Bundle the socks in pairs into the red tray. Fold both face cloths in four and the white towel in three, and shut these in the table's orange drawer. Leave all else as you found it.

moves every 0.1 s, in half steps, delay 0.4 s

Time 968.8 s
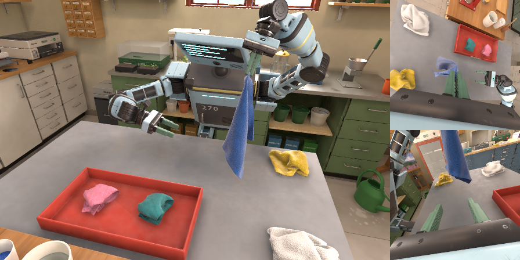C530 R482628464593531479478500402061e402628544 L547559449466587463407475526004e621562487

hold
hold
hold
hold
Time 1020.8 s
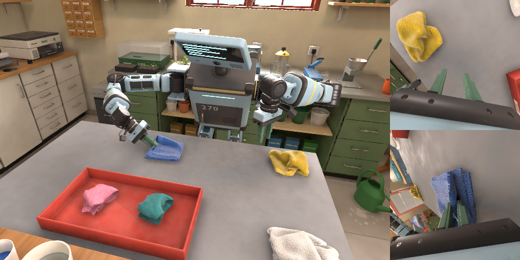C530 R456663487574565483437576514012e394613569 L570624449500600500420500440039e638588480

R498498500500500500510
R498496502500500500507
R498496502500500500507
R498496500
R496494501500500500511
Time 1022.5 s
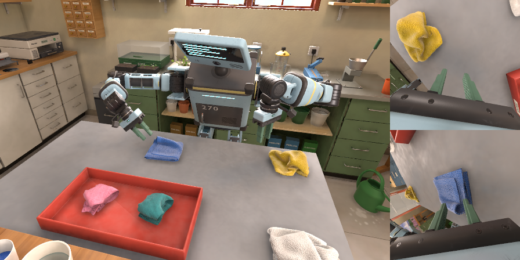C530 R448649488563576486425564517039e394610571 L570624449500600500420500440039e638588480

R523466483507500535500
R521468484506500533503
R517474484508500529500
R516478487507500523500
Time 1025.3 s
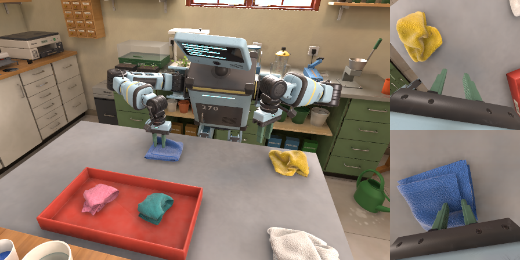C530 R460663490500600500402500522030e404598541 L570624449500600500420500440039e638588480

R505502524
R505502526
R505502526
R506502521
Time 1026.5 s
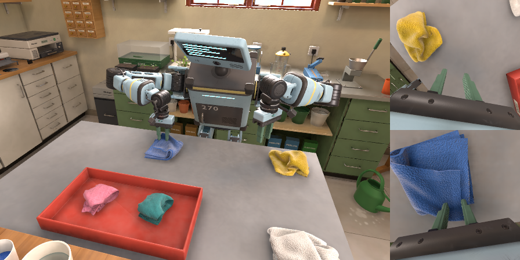C530 R463661503500600500402500522030e401598547 L570624449500600500420500440039e638588480

R523432453495470487500e513480481
R525432450495468485503e516478479
R523436453493470487500
R519446462494476489500
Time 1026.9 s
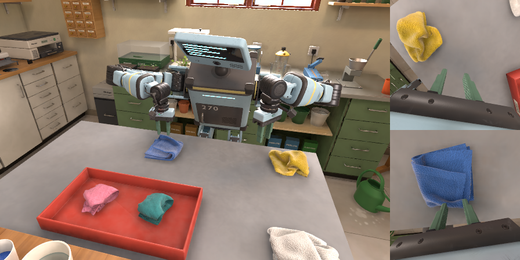C530 R465650499504600499401504513041e402594547 L570624449500600500420500440039e638588480

R510470478497486493500
R502490491
hold
hold
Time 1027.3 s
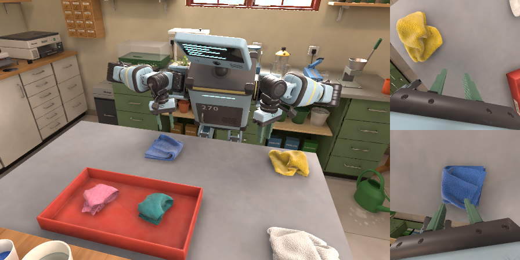C530 R470636489515599496401514491044e405589543 L570624449500600500420500440039e638588480

L528506484502508500503
L555512467504516499500
L573516455504522501500
L578516450504526501500e531516514
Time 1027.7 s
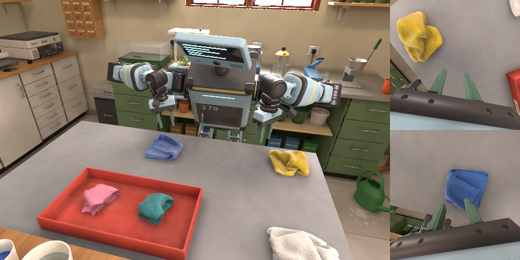C530 R471634487517598496402517487044e406589541 L570624449500600500420500440039e638588480

L580516452506526501500e529516515
L581516456506526501500e525518512
L576520463507524503503e523514512
L572522470507522503500e518512509
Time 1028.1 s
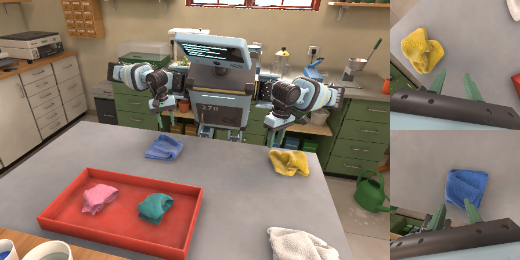C530 R471634487517598496402517487044e406589541 L582626442499600502413501450042e643592482

L565526479509518502500
L561532488509516502500
L558538495511514502500
L557542501513512502500
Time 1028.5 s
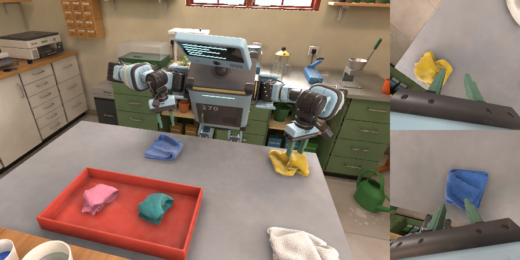C530 R471634487517598496402517487044e406589541 L599630433498600508406501467045e648595484

L554544504513512504500
L550542505513510504500
L545538503511510502500
L537532503509508502500
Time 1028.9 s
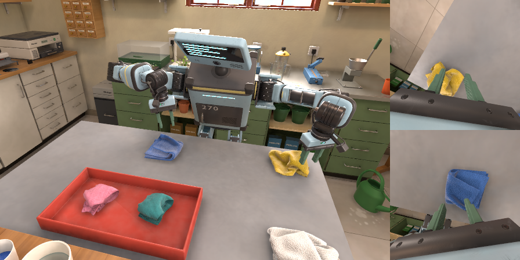C530 R471634487517598496402517487044e406589541 L612638431498599515402501478045e652599486

L521518502
L508506500502502500500
hold
L498500500500500500500
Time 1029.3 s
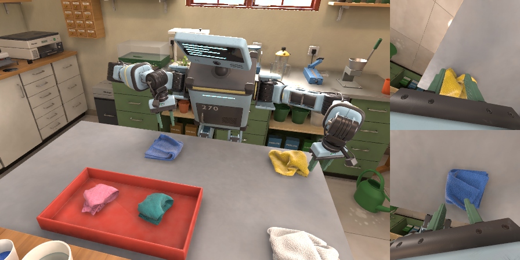C530 R471634487517598496402517487044e406589541 L622646432497597524401500486045e655603488

L500500502500498500500
L504498509500488500500
L509498517498478500497
L512498520498472500500
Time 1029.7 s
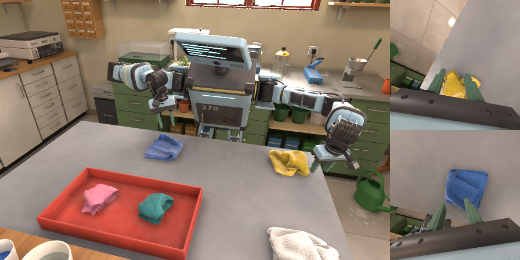C530 R471634487517598496402517487044e406589541 L624648432497597526401500488045e655604488

L512498522498470502500
L513498524500468502500
L515498526500466502500
L515498526500464502500
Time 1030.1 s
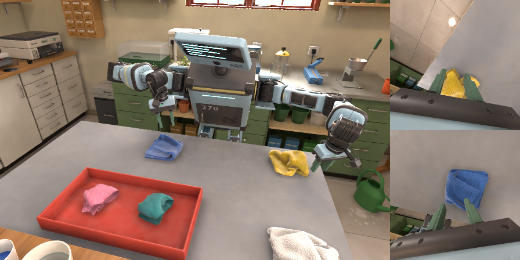C530 R471634487517598496402517487044e406589541 L625648434494597524403500477042e658605490

L515498526502462502500
L516500528502462502500
L516500528503464504497
L516498528503464504500
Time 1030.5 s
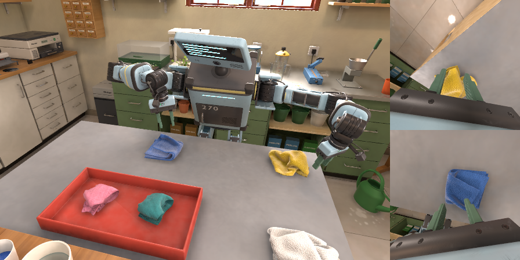C530 R471634487517598496402517487044e406589541 L629647440486597521413498451042e665606499

L516498530505462503500
L514498530505462505500
L514498528505464505500
L514500528505466505500
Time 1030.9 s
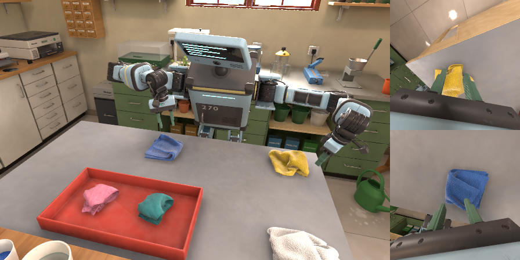C530 R471634487517598496402517487044e406589541 L632647446479596518430498429039e671608507

L512500528505466505500
L510500529505468507500
L508500529503470507500
L506508531504468509500
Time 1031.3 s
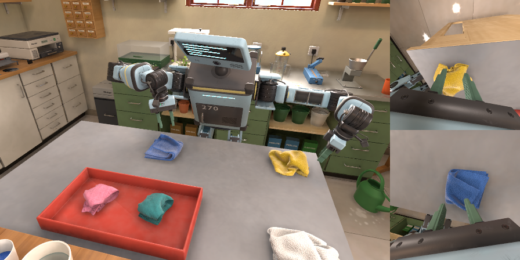C530 R471634487517598496402517487044e406589541 L635646452471594515452499412039e676609515

L504518534502468512500
L503530534502468512500
Re500500500 L499538535502470512500e514520564
L494540532500474512500
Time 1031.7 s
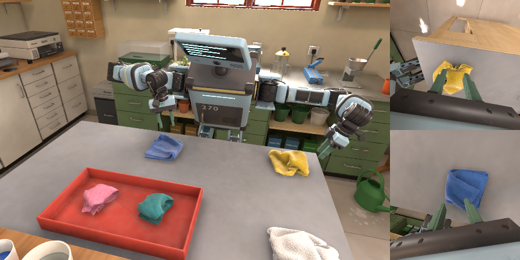C530 R471634487517598496402517487044e406589541 L636647458464593511471500404039e679611522

L493540526500478512500
R500500500 L491536518
L489530508500496502500
L486524501500498500500
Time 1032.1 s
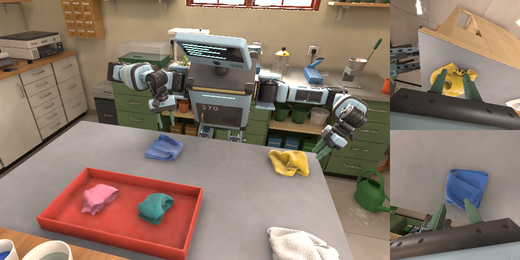C530 R471634487517598496402517487044e406589541 L636654465454589503494500400039e682613535

L484522501
L480520500
L482520499
L483518497
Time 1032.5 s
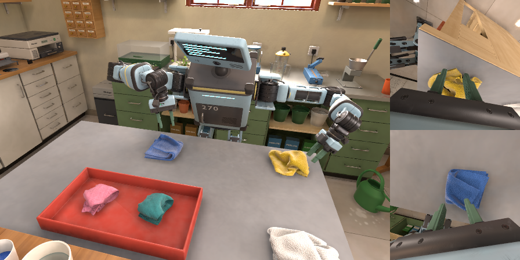C530 R471634487517598496402517487044e406589541 L634661468450587499502500400039e683615543

L485514499
L492508500
hold
hold
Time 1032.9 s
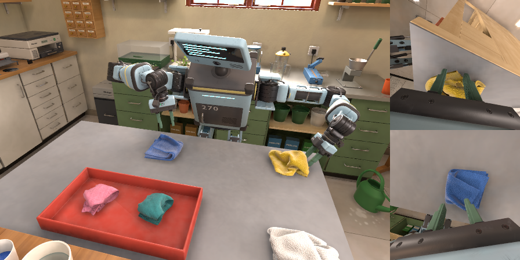C530 R471634487517598496402517487044e406589541 L630665468450587499503500400039e683615541

L494508499500502502493
L492506500
hold
hold
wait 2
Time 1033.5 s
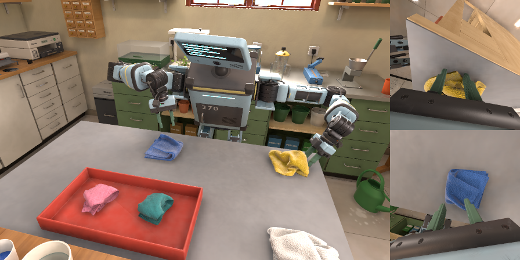C530 R471634487517598496402517487044e406589541 L630665468450587498502499400035e683615541

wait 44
L494506501502500500490
L494506499
L494506501500500502490
L494506501500500502500
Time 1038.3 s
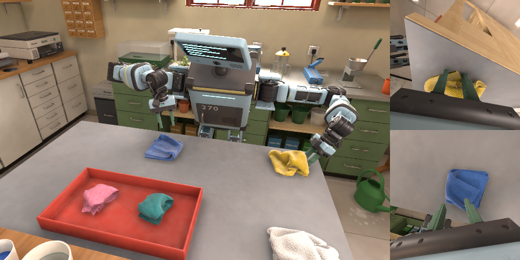C530 R471634487517598496402517487044e406589541 L629666468450587498502499400032e683615541

L494506501502500500493
L492504502
hold
L494504501500502502495
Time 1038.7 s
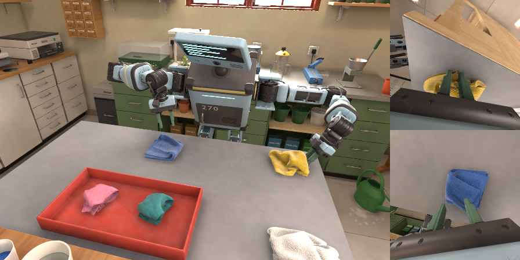C530 R471634487517598496402517487044e406589541 L629665467450587498503499400015e683615540

hold
hold
hold
hold
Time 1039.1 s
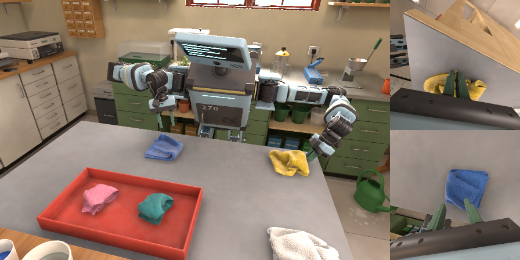C530 R471634487517598496402517487044e406589541 L628666467451587498503500400006e683615540

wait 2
R502500498498496498500 L500494500
R501498494497492496500 L502486498
R500498492497490494500 L506476497
R502498491497490493500 L506472497
R504498491497488493500 L504470497
R506496489494486491500 L502470498
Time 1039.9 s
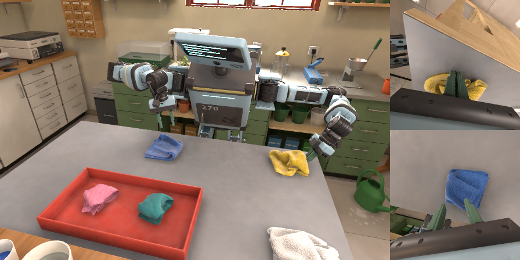C530 R471634487518598496403517485044e406589542 L628665467450587499502500400003e683615540

R508494486491482487500 L499466496500498498500
R510494486491478485500 L497464494499498496500
R511494484489476484500 L495462495499498496500
R513492481487476484500 L495460493499498494500
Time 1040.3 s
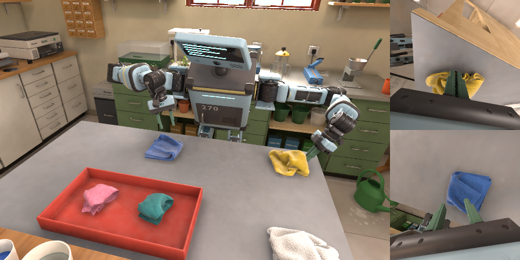C530 R472633485523597495405521477044e405590542 L629660467450587499502500400003e683614540

R515492481484474483500 L493458493499498494500
R515490481482472481500 L492460491498498492500
R513492481482474481500 L492462491498498492500
R513492483482476483500e496512503 L493464493499498494500
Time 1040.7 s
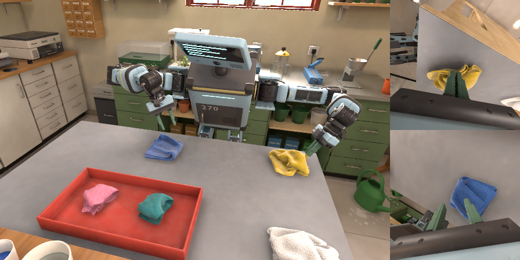C530 R474632482533594492412528462044e404593542 L628652466452588498503499400003e683614538

R513492485485480487500 L493466495499498496500
R510494488488484488500 L495472495497498496500
R506498491493490493500 L497484496
R502500498
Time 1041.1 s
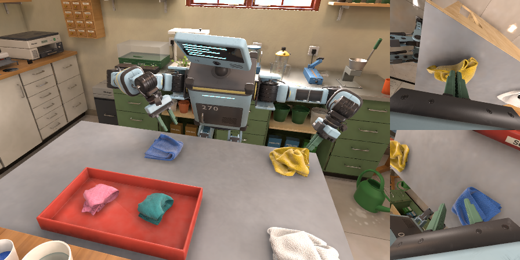C530 R476630478547587489426533442044e403598542 L627643464457590496505498400003e682612534

hold
hold
hold
hold
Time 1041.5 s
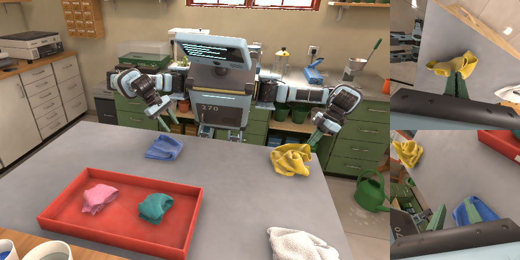C530 R479629475556582488436533430044e403600542 L626638464459591495506497400003e681612532

hold
hold
hold
hold
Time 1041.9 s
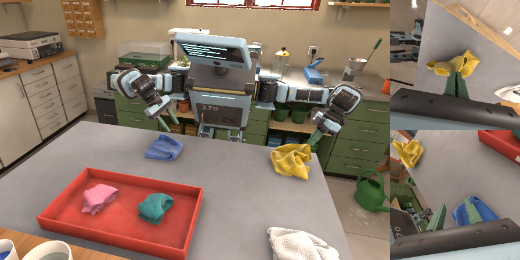C530 R479629475556582488436533430044e403600542 L626638464459591495506497400003e681612532

R503498495495496495500 L491480494500498498500
R505498493490492490500 L484460489499496496500
R506498491489490488500 L479446486499496494500
R506500491488488488500 L479442484497496494500
R508498488485488487500 L476440482497496494500
R508498488485488485500e494512503 L476436482497496496500e481472457
R508498488485488485500e496516503 L474434483497494496500e477468456
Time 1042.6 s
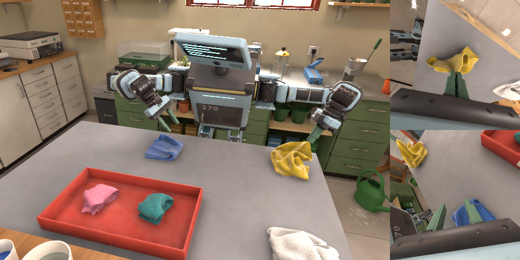C530 R479629474560579486440532426044e402601542 L624632462461592494508496400003e681611529

R508498488485488485500 L474434483497494494500e475466454
R508498488483488487500 L472434481499494494500e473466454
R510494488483488487500 L470432481497496494500
R510500490483490487500 L470436481497496494500
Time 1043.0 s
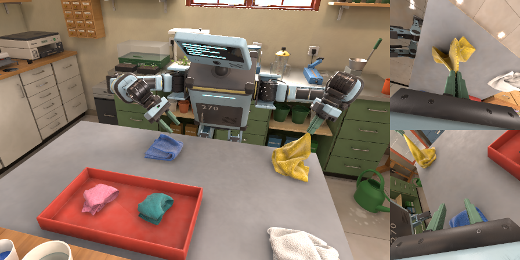C530 R481628471570570484452529417044e402605543 L618617458465593490511494401003e676605517

R508498490485490487500 L470440481497494494500
R506498491486492489500 L470444483499494494500
R506500491488494490500 L468444484497494496500
R507500493488494490500 L464446484497494496500
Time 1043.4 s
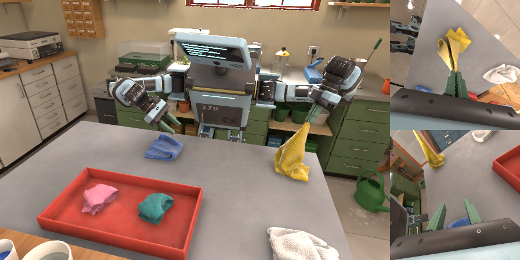C530 R483628469577561483461524411044e401608543 L613604455469594488514492401003e672599510

R509498492488494490500 L462448485497494494500
R507500493488494492500 L458448484499494494500e454452474
R506502491488494492500 L456446484499494494500
R506500491488496492500 L452446485497494494500
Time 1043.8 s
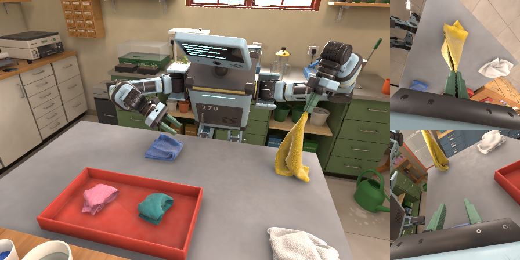C530 R485628467583552481468517407044e401613543 L605591451473595485518490402003e662589499

R507500493488496492500 L450448485497494494500
R505500493488496492500 L448448486497494494500e442450487
R505500493491496494500 L449450487497492494500e442446493
R505498493491496494500 L449454487497492496500e442448497
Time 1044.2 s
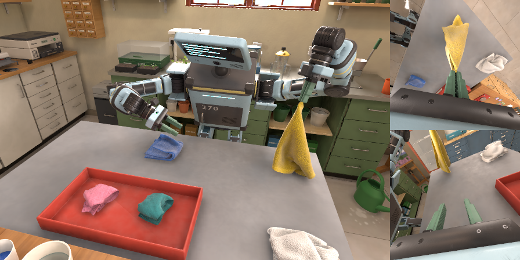C530 R486628465587546481473511404044e402616542 L597581448477596484521489403003e654581495

R505500495491496494500 L451462487499494496500e443454499
R505500495493498495500 L453468489499494496500e445460500
R505498495495498495500 L454474493497494496500e449468500
R506500497497498494500 L458482494497494496500
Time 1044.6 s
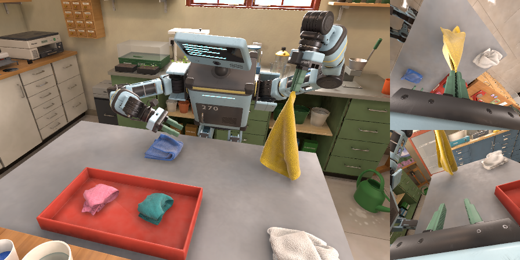C530 R487628464589540480476505403044e402619542 L586570445482597481526486404003e641570491

R504502497497500496500 L462490495499494496500
R504500497 L467498496499494496500
R502500500500500498503 L469504498500494498500
R502500502499500496500 L469512498502494498500
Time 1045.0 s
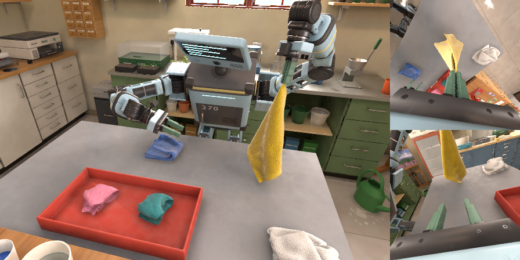C530 R488628463591535480478501402044e403621541 L576563443485597480529485406003e629562491

R502500500 L471516497504494497500
R502500500500500498500 L471520497504496497500
R504500499 L473522499504496497500
R504502499500500498500 L474524501504494497500
